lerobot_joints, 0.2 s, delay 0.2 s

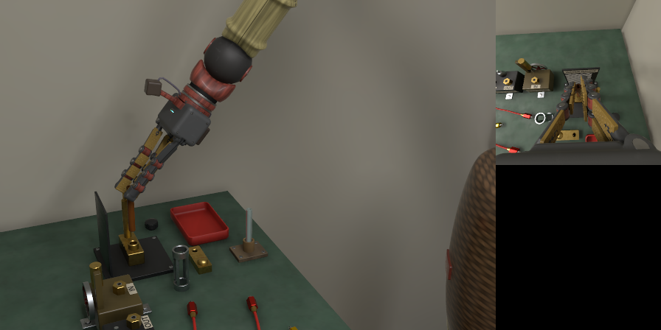R joints 4 24 38 84 88 24 60, 756 59 156, 53 37 -76, 57 -82 0, 10. Torso joints 305. Camera 369 988 654, 18 -89 -42, -98 -20 1
{"j1.pos": 4.4, "j2.pos": 23.7, "j3.pos": 38.3, "j4.pos": 83.6, "j5.pos": 88.4, "j6.pos": 24.3, "j7.pos": 59.8, "grip.pos": 8, "t1.pos": 305.3}

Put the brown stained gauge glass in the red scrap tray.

{"j1.pos": 3.9, "j2.pos": 25.6, "j3.pos": 29.7, "j4.pos": 88.5, "j5.pos": 71.9, "j6.pos": 21.5, "j7.pos": 69.5, "grip.pos": 0, "t1.pos": 305.1}
